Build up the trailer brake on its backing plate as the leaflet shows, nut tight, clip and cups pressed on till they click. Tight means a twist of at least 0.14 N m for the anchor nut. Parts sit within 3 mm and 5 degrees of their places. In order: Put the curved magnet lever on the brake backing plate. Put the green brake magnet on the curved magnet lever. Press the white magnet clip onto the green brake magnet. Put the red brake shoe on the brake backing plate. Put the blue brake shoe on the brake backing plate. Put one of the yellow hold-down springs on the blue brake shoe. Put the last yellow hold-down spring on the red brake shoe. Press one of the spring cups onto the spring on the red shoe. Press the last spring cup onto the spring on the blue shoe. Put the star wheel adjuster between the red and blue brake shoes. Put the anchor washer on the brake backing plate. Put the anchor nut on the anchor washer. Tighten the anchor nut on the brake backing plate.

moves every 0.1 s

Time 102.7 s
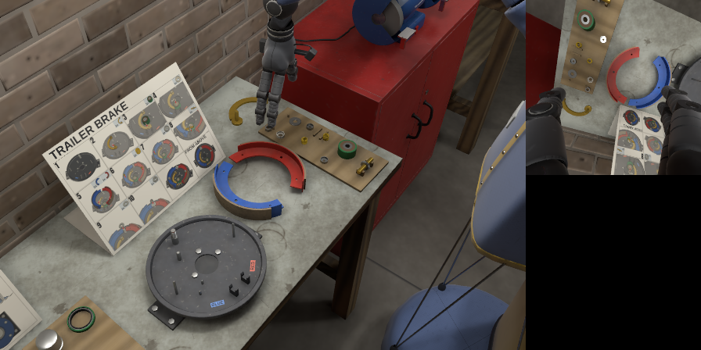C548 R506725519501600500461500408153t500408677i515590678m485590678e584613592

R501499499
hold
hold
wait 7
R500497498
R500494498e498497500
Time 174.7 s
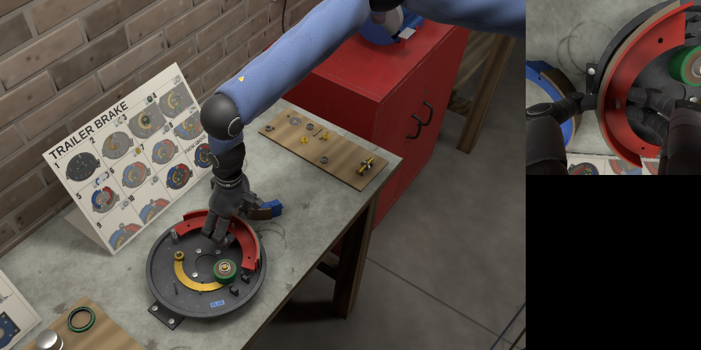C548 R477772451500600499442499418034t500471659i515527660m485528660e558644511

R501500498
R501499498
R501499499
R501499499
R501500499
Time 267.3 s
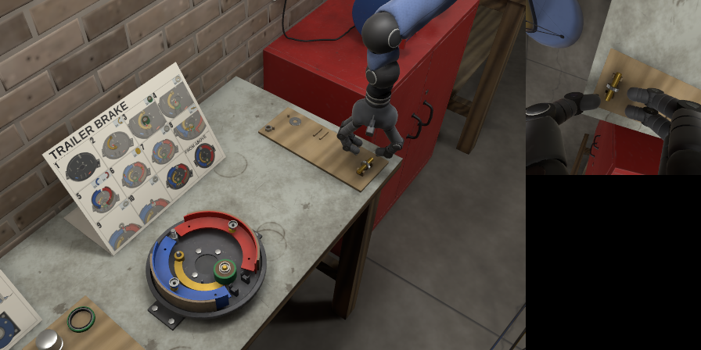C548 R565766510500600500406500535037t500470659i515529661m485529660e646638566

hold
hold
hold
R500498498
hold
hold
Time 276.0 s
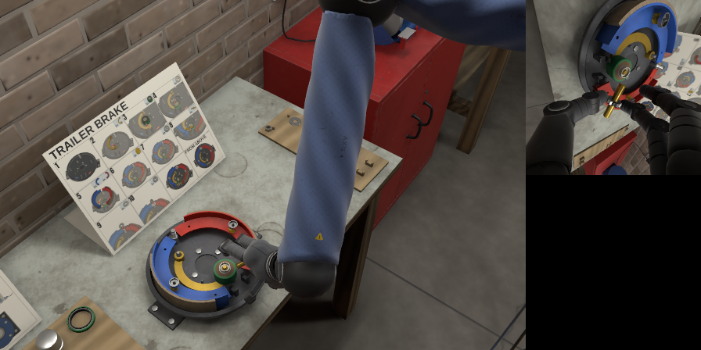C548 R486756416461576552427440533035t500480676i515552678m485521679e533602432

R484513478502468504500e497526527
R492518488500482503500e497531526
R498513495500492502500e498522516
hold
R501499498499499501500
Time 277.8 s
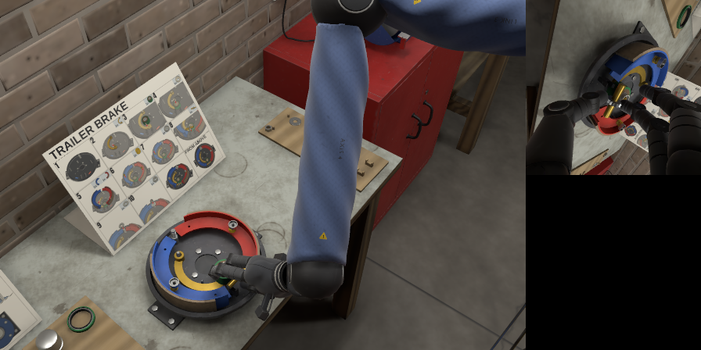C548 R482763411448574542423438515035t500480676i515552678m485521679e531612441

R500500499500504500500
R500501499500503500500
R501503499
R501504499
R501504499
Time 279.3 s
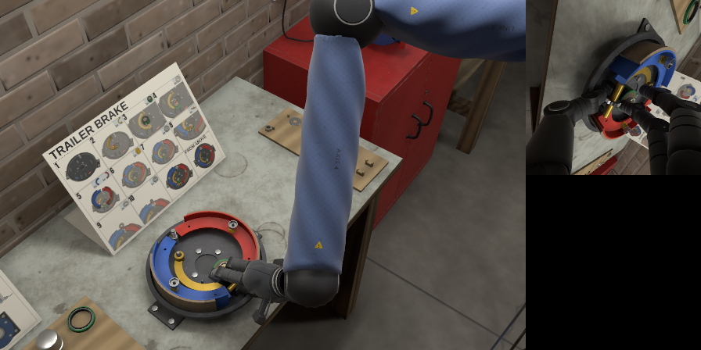C548 R482766411450574544424438518036t500477678i515552678m485520678e531616439

Rt500509497
Rt500495499m500498498
R501499500t500493498m500502498
Rm500506499
R501499499t500490499m500508500
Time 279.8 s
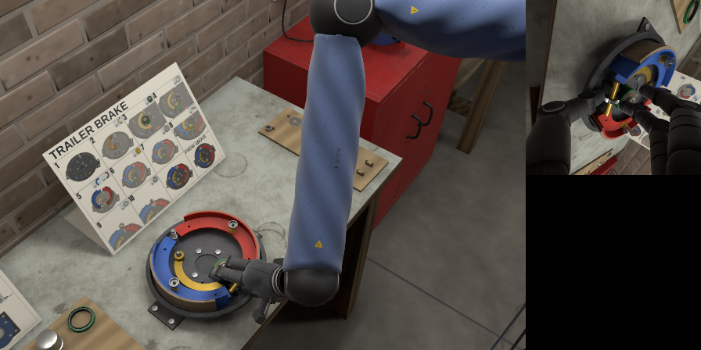C548 R482766412450574544424438518041t500474676i515552678m485522676e531616439

Rt500488502m500505502
Rt500487504m500501502
Rt500493503m500498501
Rt500497503
Rt500499503
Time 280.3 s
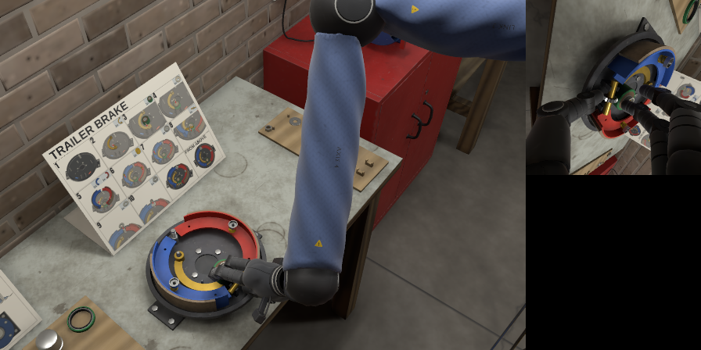C548 R482766412450574544424438518043t500473677i515552678m485524678e531616440

Rt500500503
Rt500498503
Rt500496502
Rt500493501
Rt500490500
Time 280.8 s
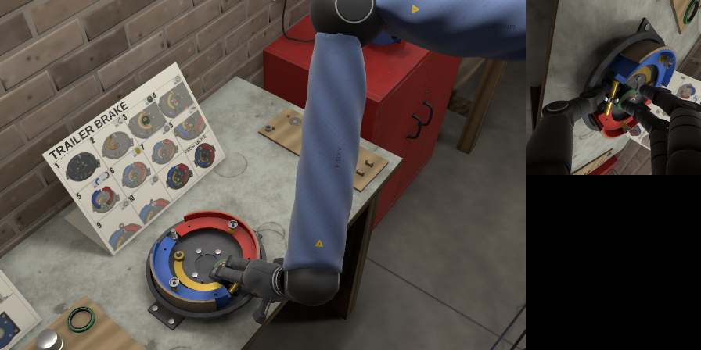C548 R482766411450574544424438518042t500474679i515552678m485524678e531616440

R501501499t500492498
R503501497500501501500t500493498
R505500494t500492499
R507497493t500490501
R509493492t500488504
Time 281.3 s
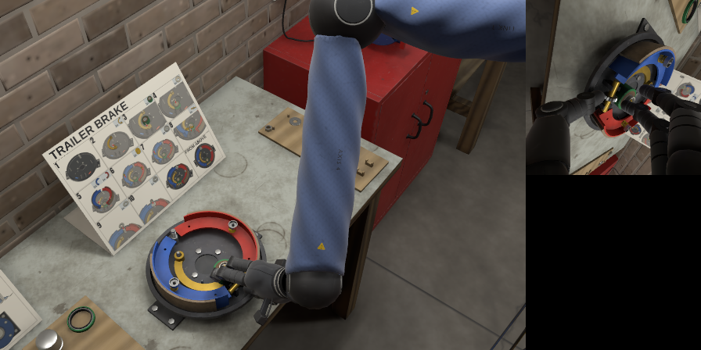C548 R483765410450574544424437518043t500472675i515552678m485524678e531616438

R512488489t500492504
R512485489t500498503
R509482491t500503502
R506485495t500506499
R502492498t500505498
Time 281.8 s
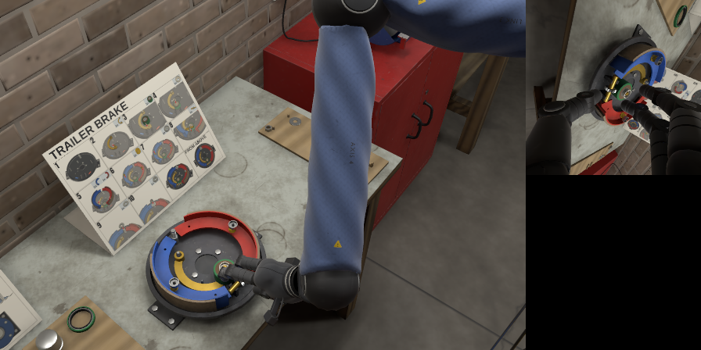C548 R488758407449574544424437518046t500470679i515552678m485524678e531610436

Rt500504498
Rt500503499m500501500
hold
hold
hold
R502498498
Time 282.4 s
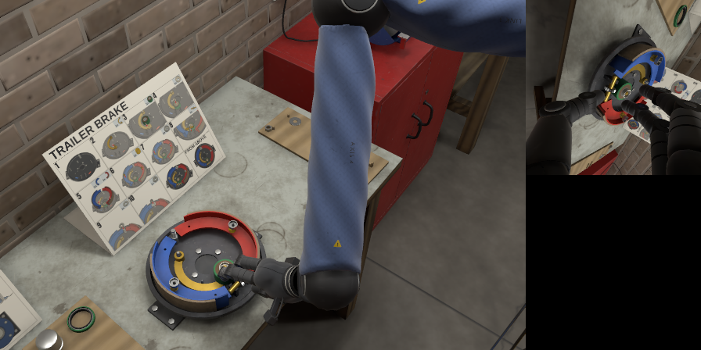C548 R488758407450574544424437518042t500474677i515552678m485525678e531610436

hold
hold
hold
R497489502498506498500t500486493i500492497m500514489
R492481505496514496500t500489487i500488490m500510482
R488485509492525494500t500492483i500487488m500508484
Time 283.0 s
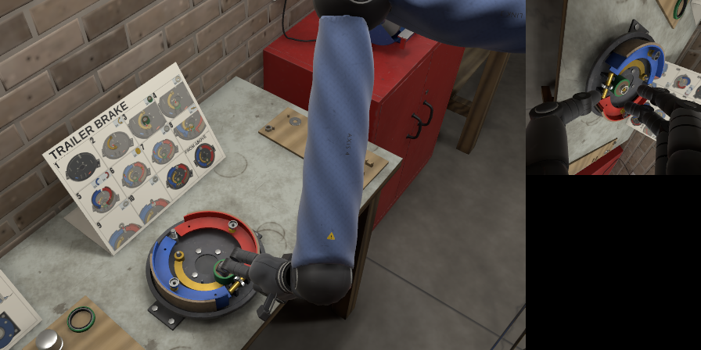C548 R486754408456577547425440528051t500465671i515545674m485532669e532608439

R486494511488536492500t500502487i500487486m500497491e501504515
R486499511486541493500t500504493i500489491m500497497e501503511
R487499509485542495500i500490495m500495500e501501511
R489500508484541497500t500502500i500498498m500496500e502508523
R490499509484540500500t500503501i500499499m500500501
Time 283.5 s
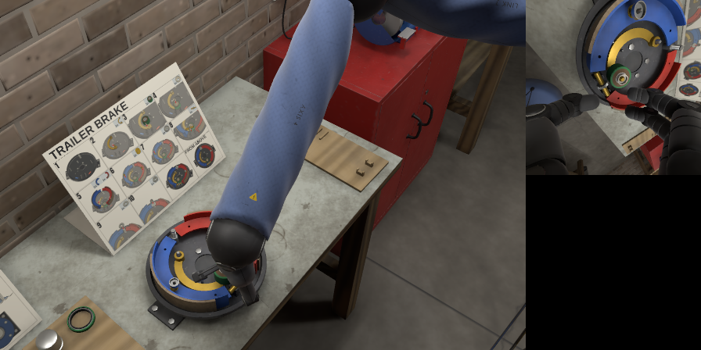C548 R480753413500592540464463586038t500468658i515529660m485529660e533609448

R491501512484541503500t500497503i500497499m500497499
R491501513484541505500t500503500i500497500m500499500
R492503512485540507500t500505498i500498500m500497499
R492504511487540509500t500510496i500496499m500494498
R493509508490534510500t500511495i500494497m500492497
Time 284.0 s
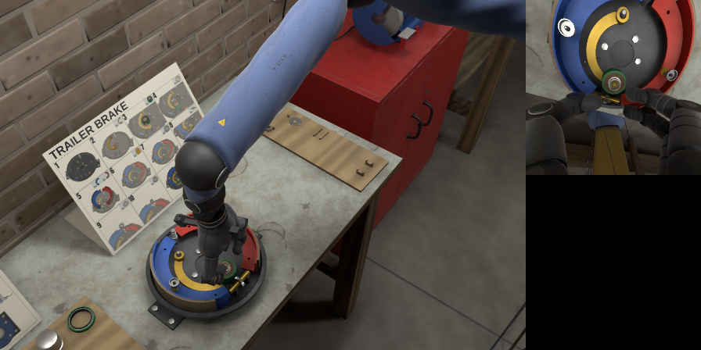C548 R475755419508599508540490591030t500474658i515526660m485525659e540621479

R494511507493528509500t500498501i500500501m500501501
R498507502496516506500
R500502499m500505502
hold
Ri500501500
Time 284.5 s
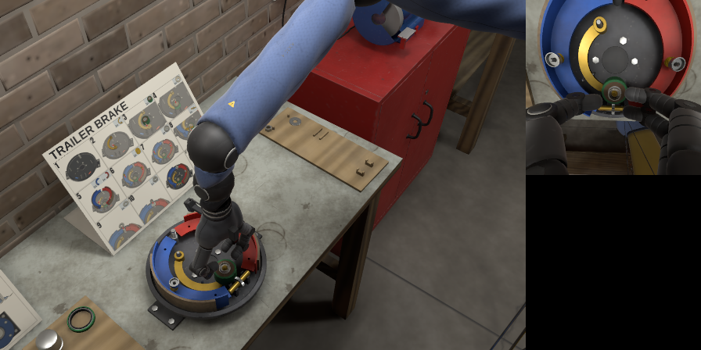C548 R473759421500600500564500577032t500472659i515526660m485526660e544628490

R501500499
R502506499
R503513498
R502515498
R501512498
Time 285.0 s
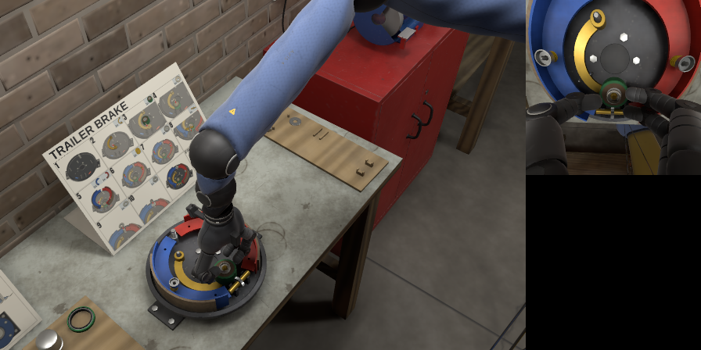C548 R474764421500600500564500577032t500472659i515527660m485526660e544631489

R500506499
R501501499
hold
hold
Rt500505500i500495500m500496500
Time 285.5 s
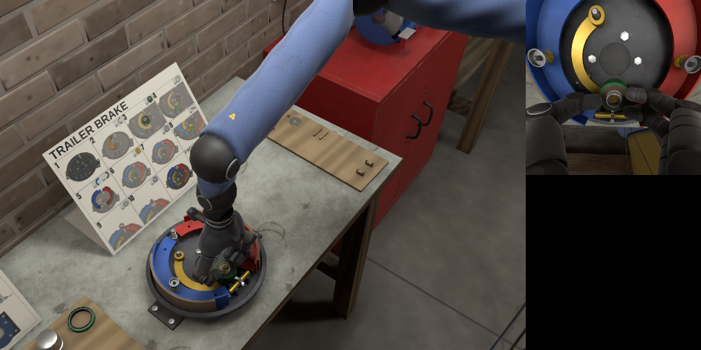C548 R474766421500600500564500577032t500472659i515527660m485526660e544632489

Rt500512500i500488500m500488500
Rt500502499i500498499m500498499
Rt500501500i500498500m500498500
Rt500501500i500495500m500495500
Rt500502500i500495500m500496500
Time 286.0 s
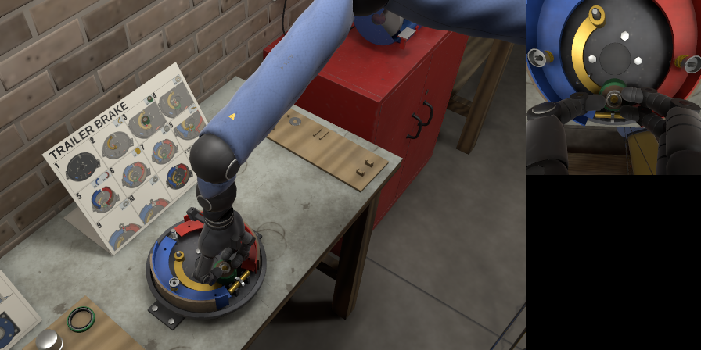C548 R474766421500600500564500577020t500477659i515520660m485520660e544632489

Rt500504500i500495500m500495500
Rt500504500
Rt500504500i500499500
Rt500500499i500498499m500499499
Rt500502498i500496498m500497498
Rt500503497i500495497m500496497
Rm500496498
Rt500505498i500495498m500495498
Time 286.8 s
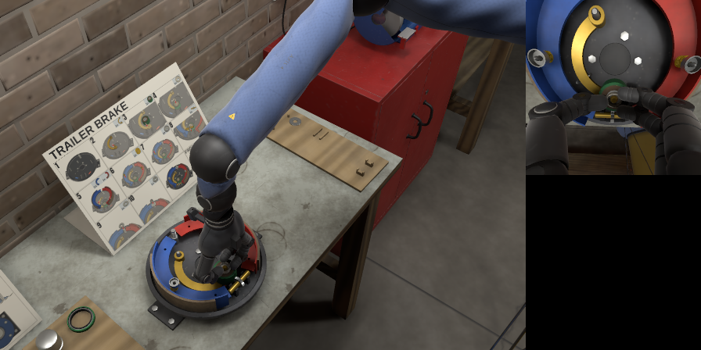C548 R474766421500600500564500577012t500481658i515515660m485516660e544632489

hold
hold
R500498498
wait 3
Rt500502499i500497499m500497499
Rt500499500i500499500m500499500
Rt500498500i500502500m500502500
Rt500497500i500503500m500503500
Rt500496500i500505500m500505500
Rt500495500i500508500m500506500
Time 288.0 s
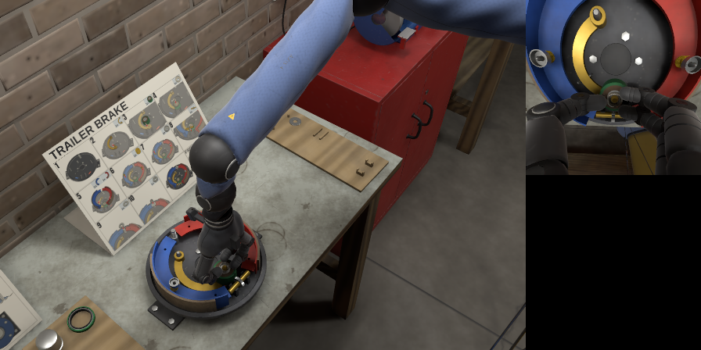C548 R474766420500600500564500577019t500478658i515519661m485519661e544632489

Rt500497500i500506499
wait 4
R501498498
hold
hold
R501494499
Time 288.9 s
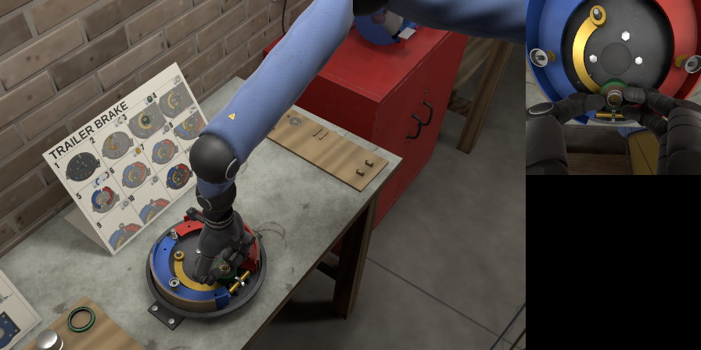C548 R474765420500600500564500577026t500475658i515524660m485523660e544632489

R501488499
R501483499
R501482499
R501487499
R500494498e497496497
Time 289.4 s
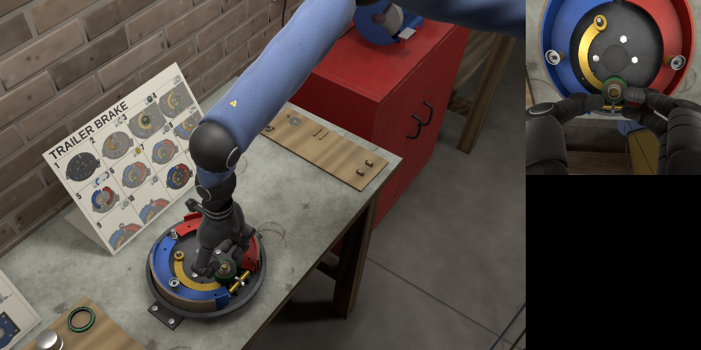C548 R474758420500600500564501577026t500475658i515524660m485523660e544628490

R500498498
hold
R501499499
R503493504t500493501i500506500m500507500
R506485513500501500500
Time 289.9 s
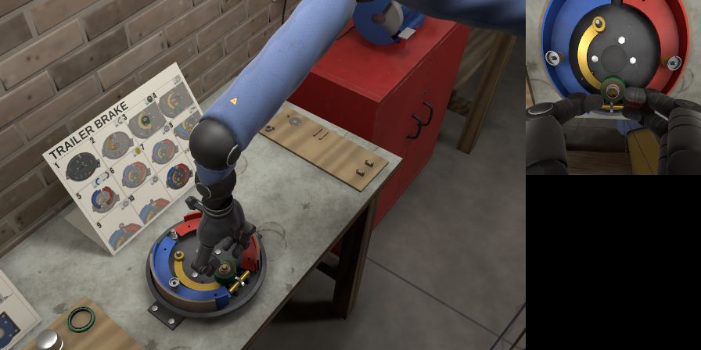C548 R474757422500600500564500577032t500472659i515526660m485526661e545626491

R510485528500503500500
R517493545500505500500t500498500
R520501554500508499500
R520504556500509499500
R520505554500509500500e527502536
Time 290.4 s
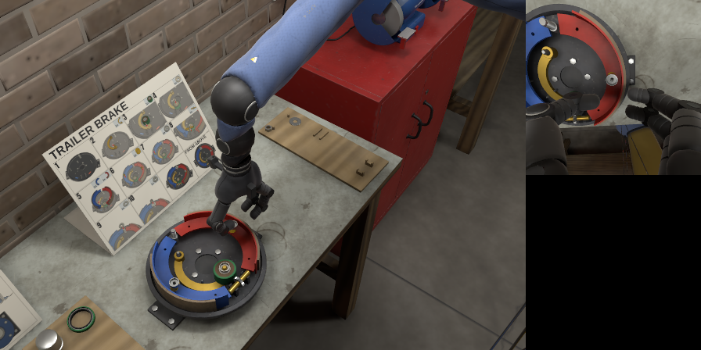C548 R484756449500600500573500568039t500468659i515530660m485530661e557624511

R520505555501511500500
R520504554501512500500
R520505556500512499500
R521506557500512499500
R520506556501512500500e532505530
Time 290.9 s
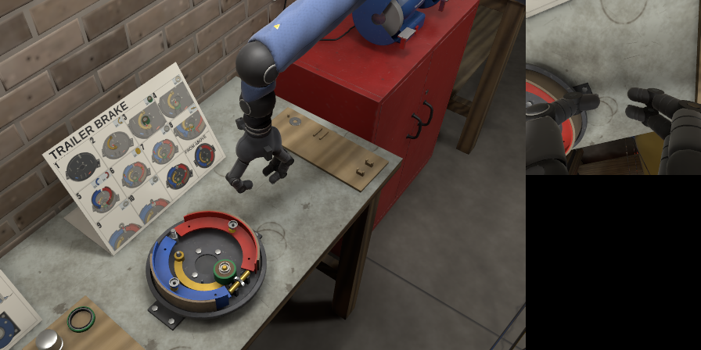C548 R494759481500600500587500550039t500468659i515530660m485530661e575626531

R520505555501513500500e532504528
R520505555500513500500e533504527
R520505555500512500500e532504524
R520505556501512500500
R520505555501512500500
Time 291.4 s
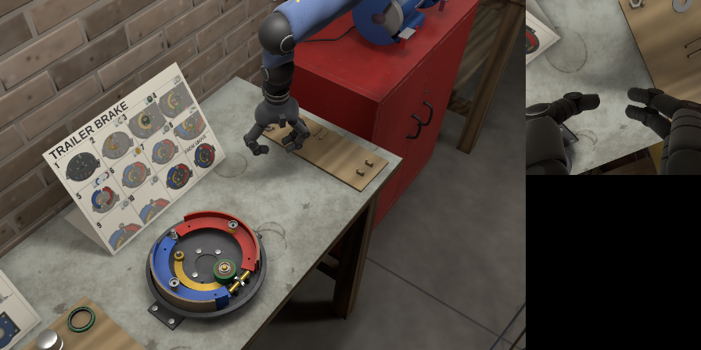C548 R505763513500600500596500527039t500468659i515530660m485530661e594627546

R520505555500512500500
R520505555500511500500
R520504555501510500500
R520505554501509500500
R519507551501507500500e518504509
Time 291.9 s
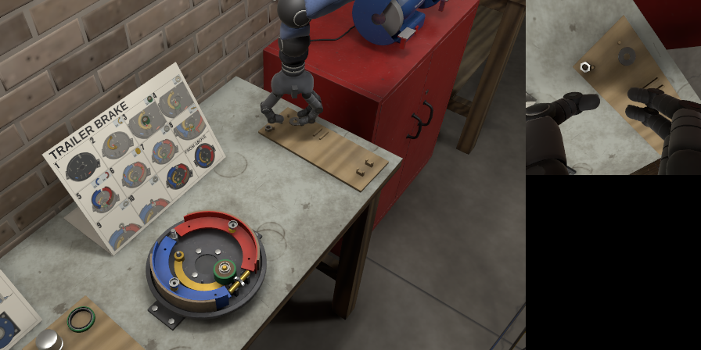C548 R516767544500600499600500508039t500468659i515530660m485530661e611630555

R516509542501506500500e510504506
R511511529501504500500e505506502
R506509515e500507500
R503503505
hold
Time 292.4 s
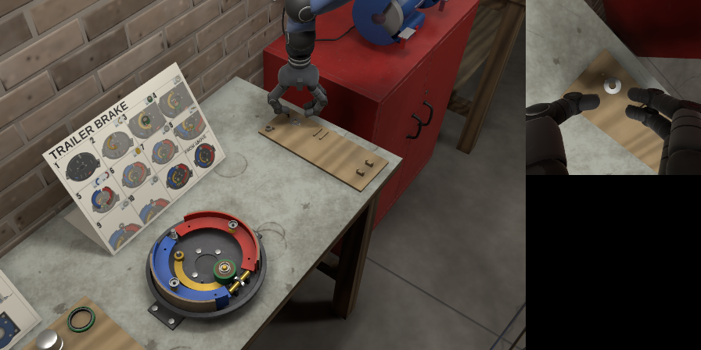C548 R520772556500600500600500503039t500468659i515530660m485530661e616631557

hold
hold
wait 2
R500498498
hold
hold
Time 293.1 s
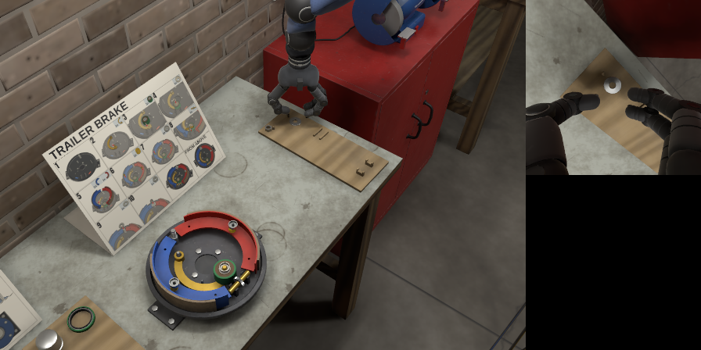C548 R520772555500600500600500503039t500468659i515530660m485530661e616631557

hold
R500506502
R499514505500501500500
R499518505
R500518503
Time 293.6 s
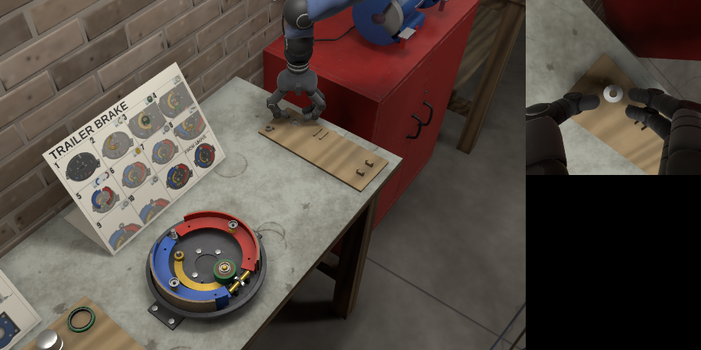C548 R520779558501600500600499503039t500468659i515530660m485530661e613635556

R501514500
R501509498
R501503498
hold
hold
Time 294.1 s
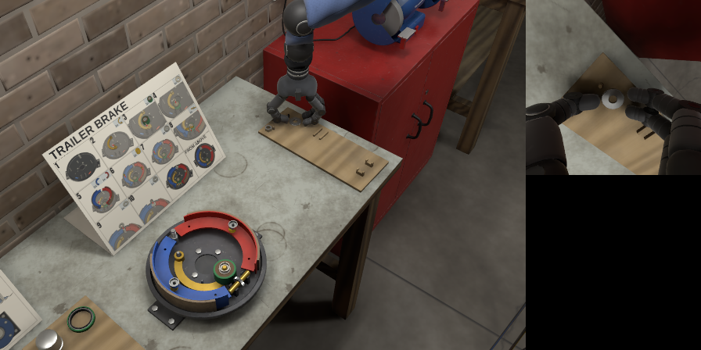C548 R520782558500600500600500503039t500468659i515530660m485530660e612638555

Rt500506500i500496500m500496500
Rt500513500i500488500m500488500
R500499499
Rt500500499i500500499m500500499
R501500499t500500497i500500498m500500498
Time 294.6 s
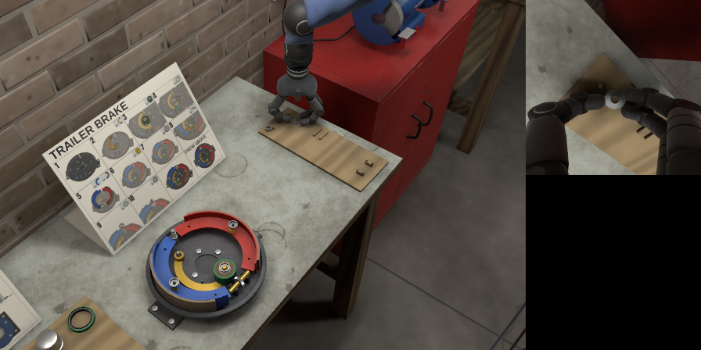C548 R520782558500600500600500503025t500476659i515524660m485523660e612637555

R501500499t500502497i500498498m500499498
Rt500504498i500497499m500497499
hold
Rt500504499
Ri500496499
R501499499
Rm500496499
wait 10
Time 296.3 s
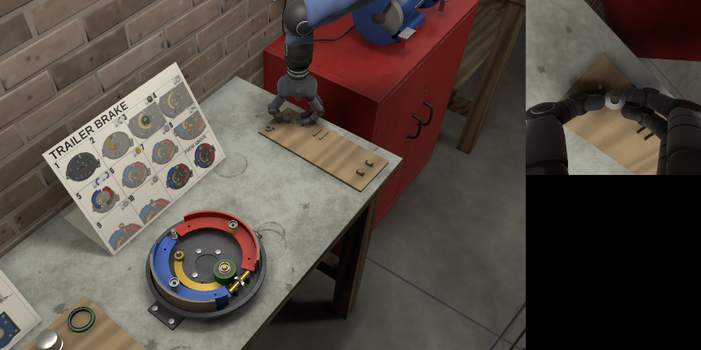C548 R520782558500600500600500503025t500476658i515524659m485523659e612638555

R500490498
R497481494
R487478480500502500500
R478480465500504500500
R470483454500505500500
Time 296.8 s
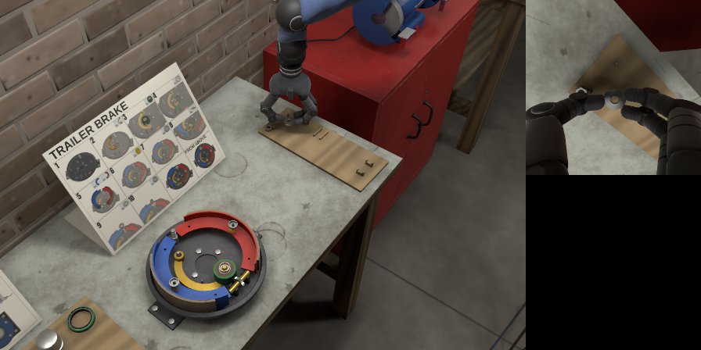C548 R512774548500600500600500498025t500476658i515523659m485523660e609635554

R466487448500507500500
R465489447500509499500e461501477
R465490447500509499500
R465490447500510500500
R466491447500510500500
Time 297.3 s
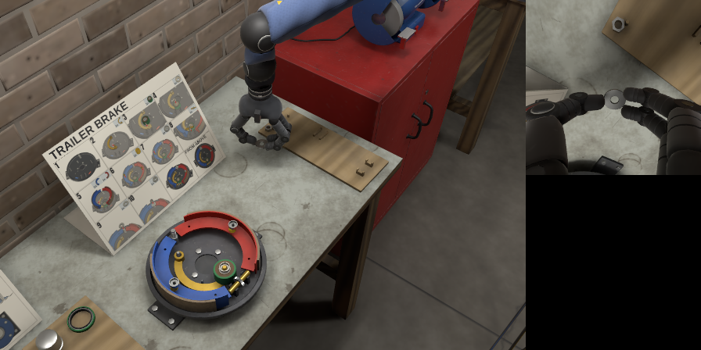C548 R492769519500600500598500481025t500476658i515523659m485523660e590635543

R467490448500510500500
R465490447500511501500e462505469
R466490447500511501500e462504467
R465490447500511500500e463505463
R465490447500511500500
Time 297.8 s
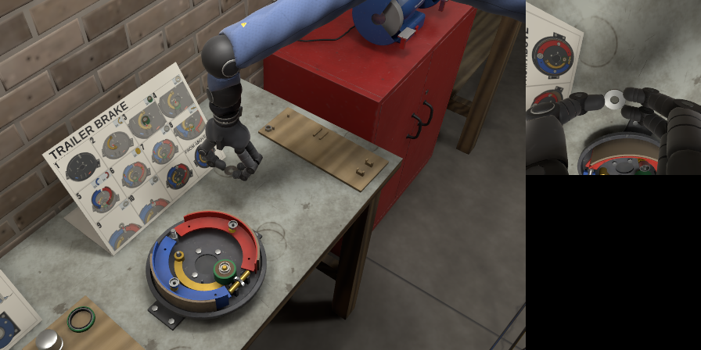C548 R473764490500600500592500461025t500476658i515523659m485523660e570637525

R466491447500511500500
R465490447500511501500
R466490448500510501500e463498452
R467490448500508500500e463492446
R467490450500507500500e467498445
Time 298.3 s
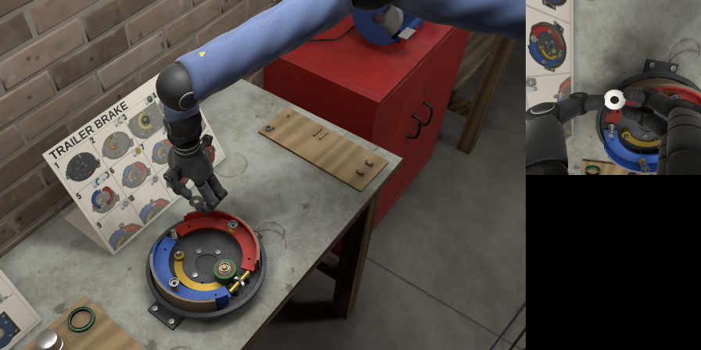C548 R453760461501600500583499444025t500476658i515523659m485523660e550636500

R471494454500506501500
R476497462501505501500
R484502474501503501500
R489505482500502501500
R495504491
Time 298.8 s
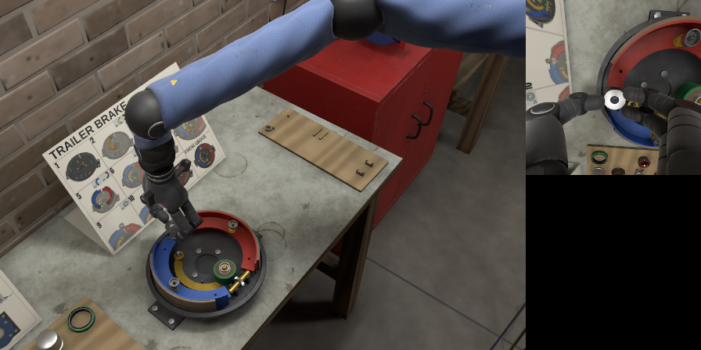C548 R442761446500600500579500438025t500476658i515523659m485523660e540639480

hold
hold
hold
hold
R501499498
R501500497
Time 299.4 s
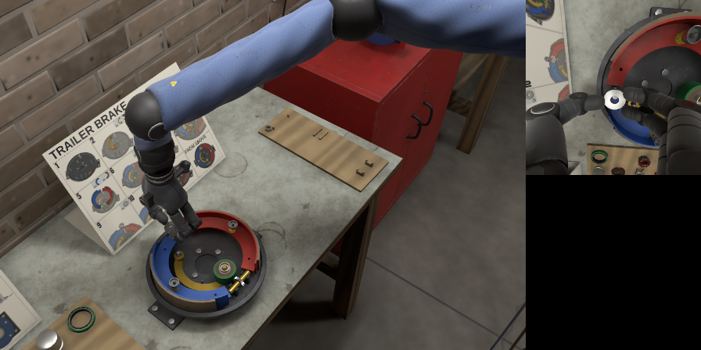C548 R442761446500600500579500438025t500476658i515523659m485523660e540640479

R502502497
R502503498t500505497
R502504499
R501504499
R501504499
